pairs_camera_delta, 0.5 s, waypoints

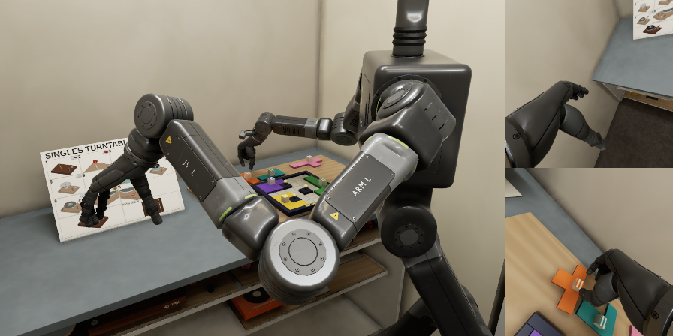R -23 -11 1633, 4 93 37, -66 -26 70, 19, tips 15 23 124, 15 70 126, 7 43 74, -10 40 66, -21 39 59. L -232 91 727, 4 93 38, 98 3 -17, 96, tips 15 12 123, 21 -106 124, 4 -106 125, -13 -107 122, -28 -104 102. Base. Camera 680, -4 -93 -38

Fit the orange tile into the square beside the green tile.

R: position x=+1 y=+16 z=+6 rotation rx=+0.2 ry=-0.1 rz=-0.1 grip=+1 thumb thumb_x=+0 thumb_y=+0 thumb_z=+0 index index_x=+0 index_y=+0 index_z=+0 middle middle_x=+0 middle_y=+0 middle_z=+0 ring ring_x=+0 ring_y=+0 ring_z=+0 little little_x=+1 little_y=+0 little_z=+0 | L: position x=+1 y=+0 z=+0 rotation rx=+0.1 ry=+0.0 rz=+0.1 | base forward=+0 left=+0 turn_left=+0.0
